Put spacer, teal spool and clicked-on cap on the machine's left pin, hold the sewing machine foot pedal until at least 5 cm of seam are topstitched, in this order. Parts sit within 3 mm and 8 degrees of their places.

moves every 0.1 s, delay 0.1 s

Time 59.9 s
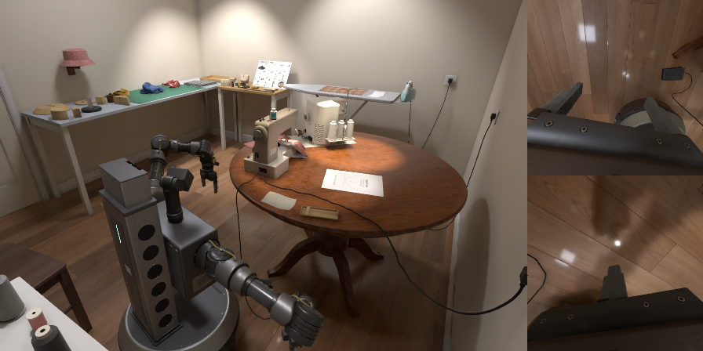C527 R534816454500600500523500403000e535709405 L420730655500600500572500431110e362651633

R494505524500493500500
R490508540500487500500
R488510550500484500500
R486511556500482500500e534514568
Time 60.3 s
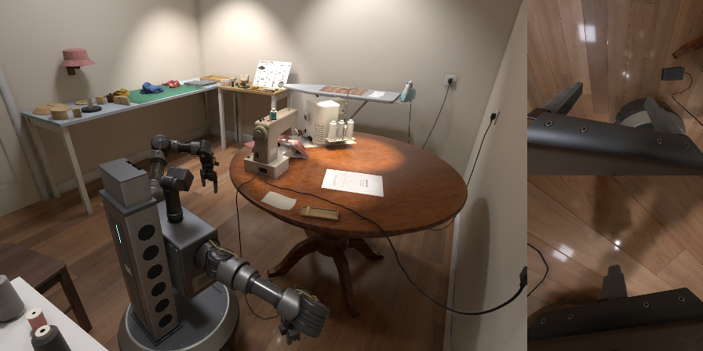C527 R531818465500600500534500406000e541711413 L419730655500600500572500431110e362651633

R486511557500482500500
R486511557500482500500
R486511557500482500500
R486511558500482500500
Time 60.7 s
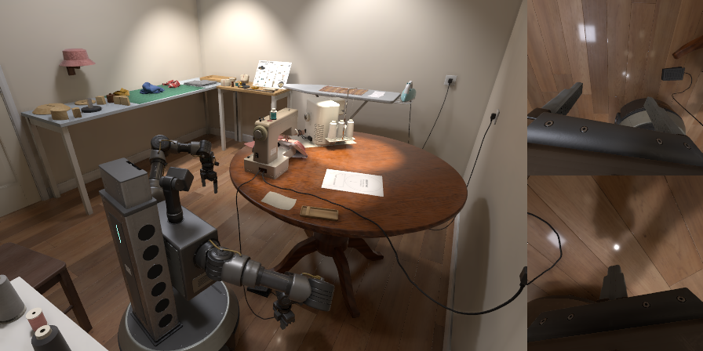C527 R526823487500600500556500417000e553717441 L419730655500600500572500431110e362651633

R486511559500481500500
R486510558501481500500e498511568
R486508558501481500500
R487506558500482500500
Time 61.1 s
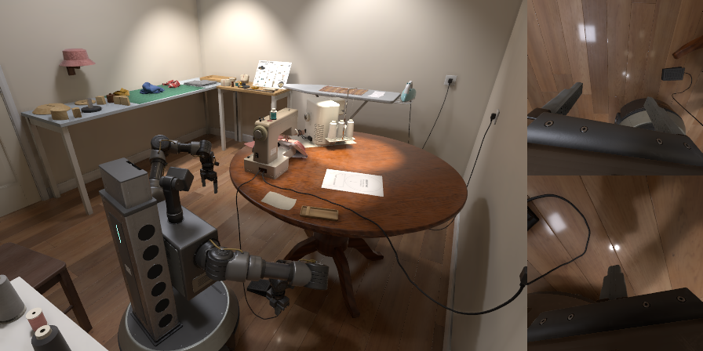C527 R520827510500600500576500435000e555723469 L420730655500600500572500431110e362651633

R486506558500482500500
R486506558500482500500
R486507558501481500500
R486507558501481500500e477504554
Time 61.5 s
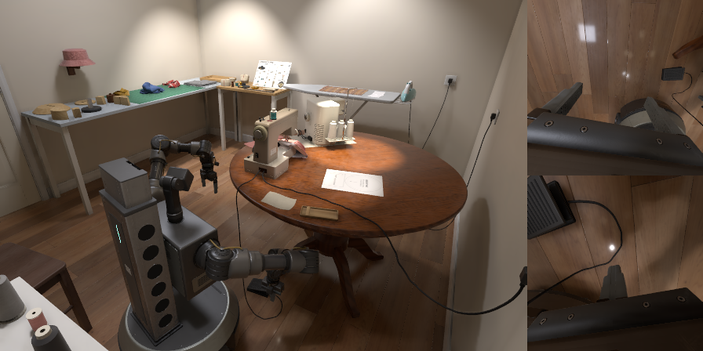C527 R514829533500600499590500455000e550726493 L419730655500600500572500431110e362650633

R486508558500482500500e474503553
R486509558500482500500e471503551
R486510557501482500500
R487514554501482500500
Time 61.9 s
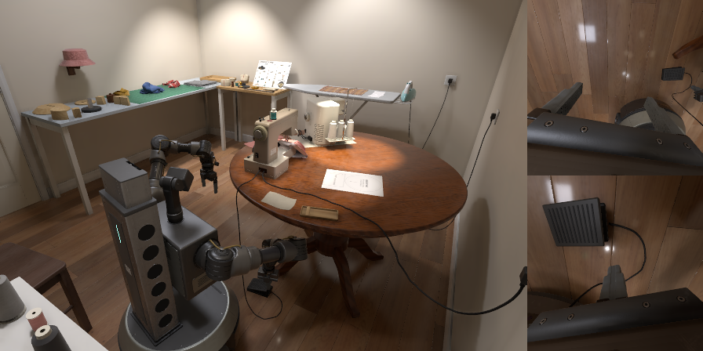C527 R509833556500600499598500479000e540728514 L419730655500600500572500431110e362651633

R488516550501484499500
R491514537500488499500
R494510525501492500500
R497506513501496500500
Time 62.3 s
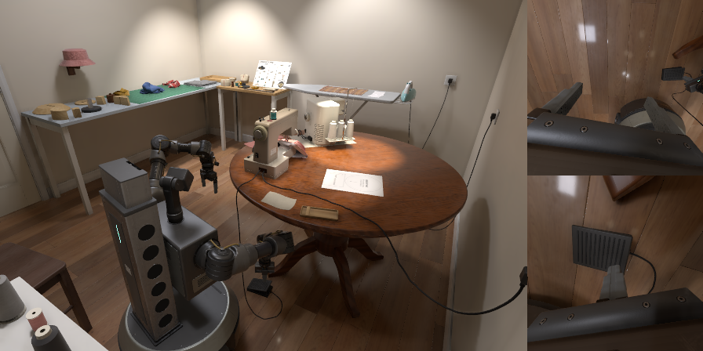C527 R505838573500600499600500499000e526731529 L419730655500600500572500431110e362651633

R499504507
hold
R500501501500500500500
R500500500
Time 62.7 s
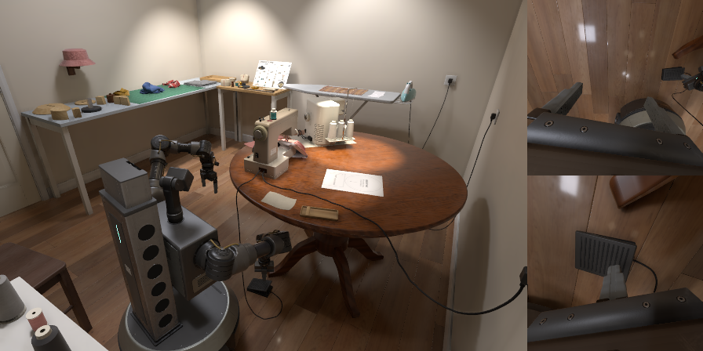C527 R504840576500600500600500502000e523732532 L419730655500600500572500431110e362651633

hold
hold
R505509498
R509518496
R509522495
